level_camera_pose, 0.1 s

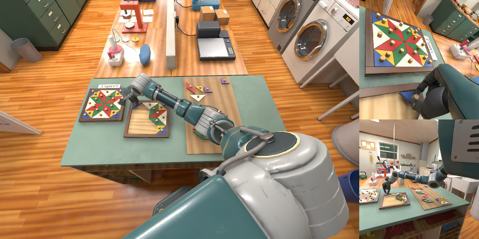R -243 646 471, 1 100 0, -78 0 62, 1, tips 15 33 124, 16 56 126, 7 43 69, -10 41 61, -21 40 55. Base. Head -32 60. Camera 695, 0 87 49, 100 0 0
R439661368501600500422500562001t500500500i500500500m500500500r500500500l500500500 B500500500 E500500

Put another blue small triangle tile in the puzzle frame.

R439662368501600500421500561000t500505499i501495498
